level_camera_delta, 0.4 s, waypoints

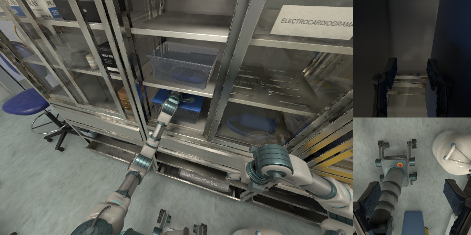R 249 537 144, -1 100 0, 96 1 -28, 96. L 35 453 690, 33 0 94, 0 100 0, 49. Base. Head 16 47. Camera 1575, 0 73 68, 100 0 0

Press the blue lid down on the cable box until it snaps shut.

R500500500500500500500 L500528501499500500501 B500500500
